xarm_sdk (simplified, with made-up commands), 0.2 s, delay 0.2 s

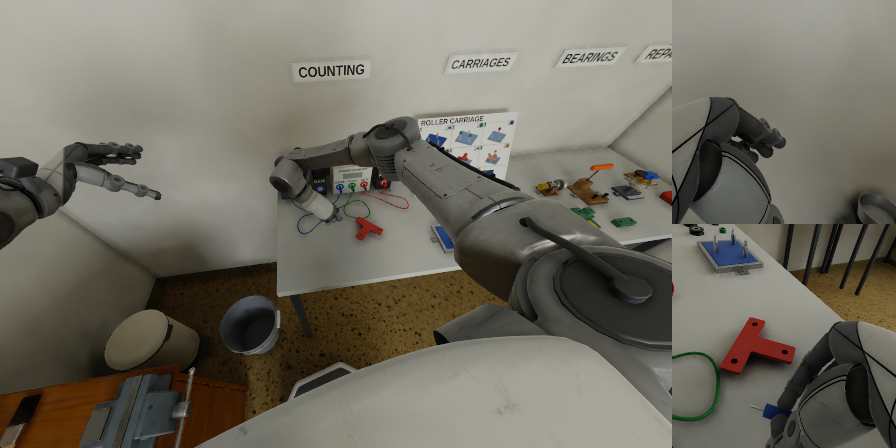R 625 -213 63, 26 -32 -91, -88 -47 -8, 0, tips 18 40 122, 19 61 123, 7 49 67, -11 47 60. L 617 200 388, 36 -69 -63, -93 -27 -24, 104, tips 9 10 133, 25 -112 135, 7 -113 135, -11 -113 131. Base. Camera 127 -27 676, 58 -24 -78, -37 -93 0
right.set_servo_cartesian([625.1, -212.9, 63.1, -174.9, -23.6, -63.8])
right.set_gripper_position(0)
right.move_thumb(17.9, 39.6, 121.7)
right.move_index(19.1, 60.7, 123.0)
right.move_middle(6.9, 48.7, 67.4)
right.move_ring(-10.9, 46.6, 60.3)
left.set_servo_cartesian([617.1, 199.5, 387.5, -159.0, -47.8, -89.8])
left.set_gripper_position(850)
left.move_thumb(8.8, 9.9, 133.1)
left.move_index(24.9, -112.5, 134.8)
left.move_middle(6.5, -112.5, 135.3)
left.move_ring(-11.4, -113.2, 131.3)
base.move(0.0, 0.0, 0.0)

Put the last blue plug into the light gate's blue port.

right.set_servo_cartesian([673.1, -212.7, 56.9, -173.4, -24.2, -46.4])
right.move_thumb(17.9, 51.2, 117.4)
right.move_index(21.3, 48.8, 116.8)
right.move_middle(6.9, 47.9, 68.1)
right.move_ring(-10.9, 46.7, 60.3)
left.set_servo_cartesian([617.1, 199.3, 387.5, -158.9, -47.7, -89.9])
base.move(0.2, 0.0, 0.0)
